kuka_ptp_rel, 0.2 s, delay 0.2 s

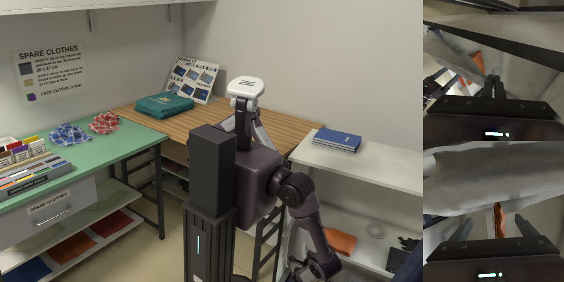R joints 5 30 -69 61 47 17 -39, 475 -175 432, 93 32 -17, 16 6 98, 96. L joints 107 -2 -124 114 -60 -48 110, 471 -56 700, 75 -20 -63, 64 1 77, 4. Torso joints 501. Base. Camera -871 -673 1661, 68 60 -43, 67 -74 2

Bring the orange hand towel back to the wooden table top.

R: PTP_REL {A1 1.86, A2 -0.18, A3 1.30, A4 -2.91, A5 -1.91, A6 1.13, A7 1.81}
R: GRIP(93.2)
L: GRIP(2.3)
